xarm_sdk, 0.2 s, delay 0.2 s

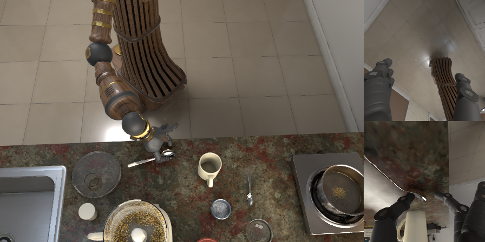R 636 -543 21, 38 27 -88, -52 85 4, 41, tips 0 -30 145, 23 103 129, 0 28 146, -23 103 129. L 435 370 283, 0 0 -100, 0 -100 0, 126, tips 0 76 145, 23 -74 147, 0 -74 147, -23 -74 147. Camera 919 -840 1090, -27 36 -89, 75 66 4
right.set_servo_cartesian([636.3, -543.0, 21.1, 177.6, 28.0, -149.7])
right.set_gripper_position(274)
right.move_thumb(0.0, -30.0, 145.0)
right.move_index(23.0, 103.0, 128.8)
right.move_middle(0.0, 28.3, 146.1)
right.move_ring(-23.0, 103.0, 128.8)
left.set_servo_cartesian([434.8, 369.7, 283.3, 180.0, 0.0, 0.0])
left.set_gripper_position(850)
left.move_thumb(0.0, 75.8, 144.9)
left.move_index(23.0, -74.1, 146.5)
left.move_middle(0.0, -74.1, 146.5)
left.move_ring(-23.0, -74.1, 146.5)

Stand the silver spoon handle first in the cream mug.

right.set_servo_cartesian([638.2, -546.2, 17.9, 177.6, 28.0, -149.8])
right.set_gripper_position(169)
right.move_thumb(0.0, -21.9, 145.0)
right.move_index(23.0, 102.3, 129.1)
right.move_middle(0.0, 19.6, 146.9)
right.move_ring(-23.0, 102.3, 129.1)
left.set_servo_cartesian([435.2, 369.6, 283.2, 180.0, 0.0, 0.0])
